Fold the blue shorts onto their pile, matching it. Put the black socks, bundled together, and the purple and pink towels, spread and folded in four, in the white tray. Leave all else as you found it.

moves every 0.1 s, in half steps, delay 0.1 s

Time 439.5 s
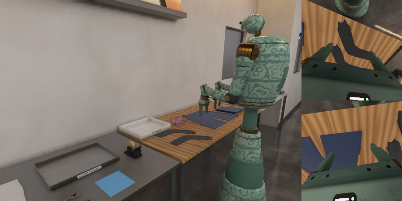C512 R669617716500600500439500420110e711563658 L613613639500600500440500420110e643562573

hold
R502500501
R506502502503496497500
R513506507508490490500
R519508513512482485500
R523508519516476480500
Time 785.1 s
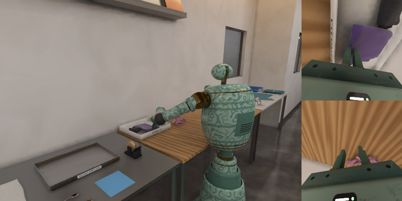C512 R642625743489597523476520405038e712601712 L506661685467589533438454564008e520607594

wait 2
L500494500500500500515
L500488500500500500516
L500482500
L501476498
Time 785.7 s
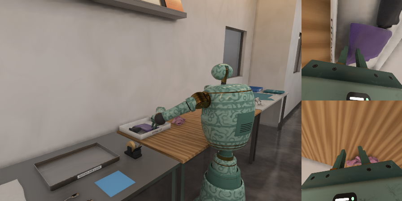C512 R642625743489597523476520405038e712601712 L506659685467589533438453564024e520606594

L504474495
L505474493500500500503
L506478494
L506486494
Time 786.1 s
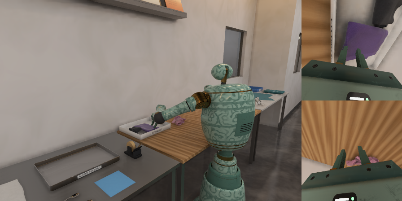C512 R642625743489597523476520405038e712601712 L506654684467588533438453564027e519604593

L503492497
L501496498
hold
hold
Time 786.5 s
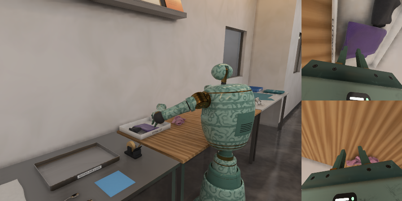C512 R642625743489597523476520405038e712601712 L507653683467589533438453564027e518603593

L502484505501498498500
L504468512499496496504
L505450521498492495500
L508436526498490493503
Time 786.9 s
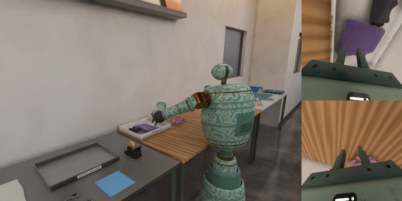C512 R642625743489597523476520405038e712601712 L508646686469590532435456562031e518602597

L509432529499490491500
L507432528498490493503
L507432528498490493500
L508434526500490494500
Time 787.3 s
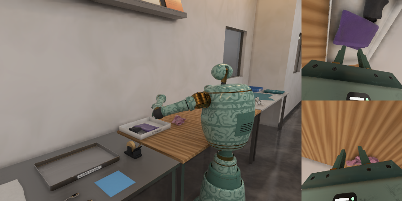C512 R642625743489597523476520405038e712601712 L509631692472592528428461557037e518596606

L505446521500492494500
L505464515499494496500
L504482508
hold
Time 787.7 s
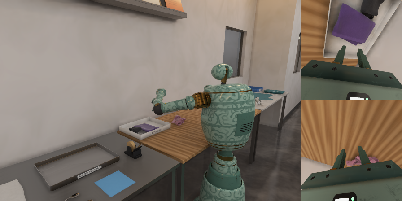C512 R642625743489597523476520405038e712601712 L510623696474593527424463553037e518592612

hold
hold
L495508513501502503497
L492518529504504506490
L488530545506506508500
